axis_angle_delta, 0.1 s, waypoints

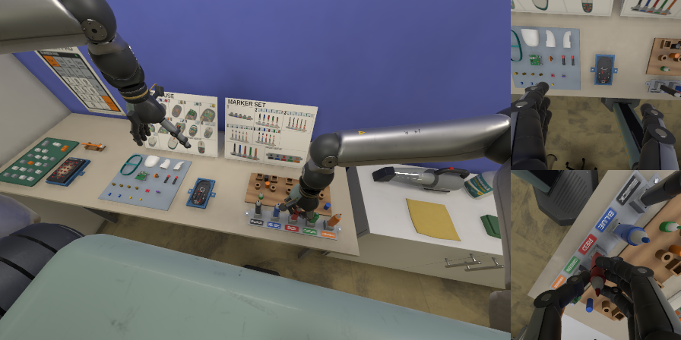R 395 -85 122, -1 0 -100, 72 70 -1, 17, tips 0 -16 145, 23 8 144, 0 19 147, -23 8 144. L 447 378 329, 0 0 -100, 0 -100 0, 126, tips 0 76 145, 23 -74 147, 0 -74 147, -23 -74 147. Base. Camera 126 17 709, 57 12 -81, 21 -98 0

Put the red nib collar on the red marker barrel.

right position: 0.0 0.0 0.0; rotation: 0.00 0.00 -1.00 9.9; gripper: 0.4; thumb: 0.0 0.0 0.0; index: 0.0 0.1 0.0; middle: 0.0 -0.1 0.0; ring: 0.0 0.0 0.0
left position: 0.0 0.0 0.0; rotation: -0.69 0.72 0.07 0.3
base: 0.0 0.0 0.0
